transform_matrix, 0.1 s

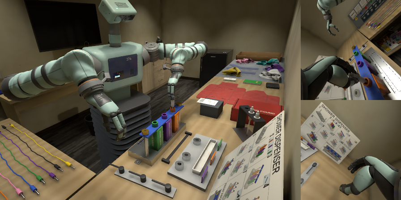R 566 -332 282, 1 1 -100, 100 8 1, 42, tips 13 12 104, 20 67 105, 5 67 105. L 405 70 220, 5 -1 -100, -49 87 -4, 6, tips 13 -30 104, 20 -49 105, 5 -48 106. Base. Camera 943 -502 544, -72 57 -40, 64 76 -6
right matrix: -0.085 0.996 0.008 0.566 0.996 0.084 0.014 -0.332 0.014 0.009 -1.000 0.282; gripper: 0.042; thumb: 0.013 0.012 0.104; index: 0.020 0.067 0.105; middle: 0.005 0.067 0.105
left matrix: -0.870 -0.490 0.050 0.405 -0.491 0.871 -0.012 0.070 -0.038 -0.035 -0.999 0.220; gripper: 0.006; thumb: 0.013 -0.030 0.104; index: 0.020 -0.049 0.105; middle: 0.005 -0.048 0.106
base: 0.000 0.000 0.000

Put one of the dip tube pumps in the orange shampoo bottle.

right matrix: -0.084 0.996 0.007 0.566 0.996 0.084 0.015 -0.332 0.014 0.008 -1.000 0.282; thumb: 0.013 0.011 0.104
left matrix: -0.870 -0.490 0.052 0.405 -0.491 0.871 -0.011 0.070 -0.039 -0.035 -0.999 0.207; gripper: 0.000; thumb: 0.013 -0.041 0.100; index: 0.019 -0.044 0.103; middle: 0.005 -0.042 0.103
